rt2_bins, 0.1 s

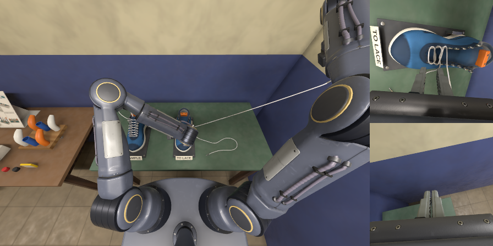R 418 -520 560, -9 -64 -77, -99 14 0, 3. L 419 -14 164, 51 1 -86, 86 1 51, 20. Base. Head 0 54. Camera 46 -1 803, 59 0 -81, 0 -100 0

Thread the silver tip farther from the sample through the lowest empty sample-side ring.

0 128 128 128 128 128 128 255 120 114 123 126 137 135 209 128 128 128 128 128
